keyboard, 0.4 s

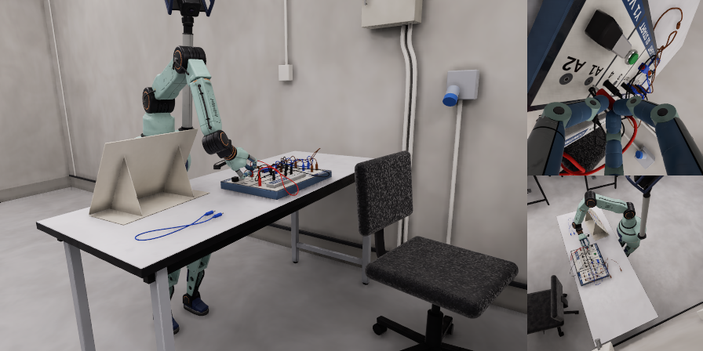R -65 332 1526, 45 55 70, 27 -83 49, 5, tips 0 -17 146, 7 2 143, -7 2 142. Base. Camera 1174, -1 23 97, 100 3 0

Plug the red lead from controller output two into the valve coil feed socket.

> f7 s1 i1 x5
